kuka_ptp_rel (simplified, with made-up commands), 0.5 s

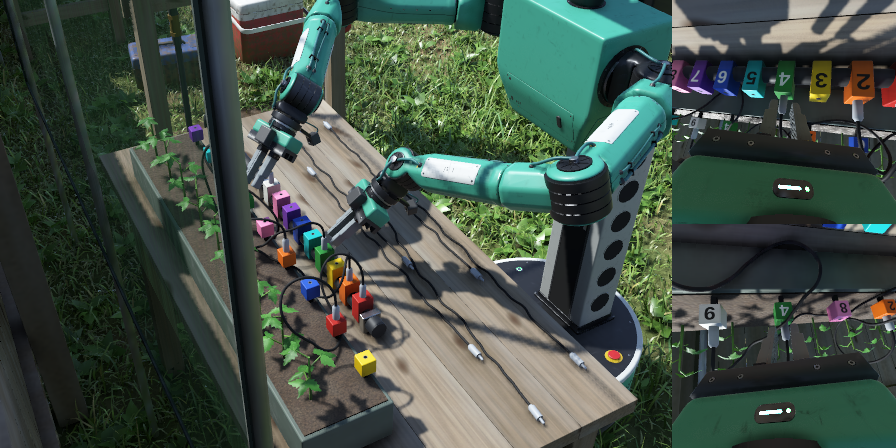R joints 93 32 -101 86 58 -47 53, 801 -122 162, 68 21 -70, -29 96 0, 19. L joints 92 29 -109 103 40 -54 80, 695 54 93, 68 -21 -70, 29 96 -1, 19. Torso joints 591. Base. Camera 1281 1196 1123, -36 -70 -61, -88 47 -1

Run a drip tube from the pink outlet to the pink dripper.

R: PTP_REL {A1 6.88, A2 2.82, A3 -2.13, A4 9.28, A5 13.03, A6 -12.06, A7 -12.96}
L: PTP_REL {A1 13.34, A2 6.21, A3 -3.62, A4 8.33, A5 23.13, A6 -3.95, A7 -22.71}
SET_torso({t1 1.4})
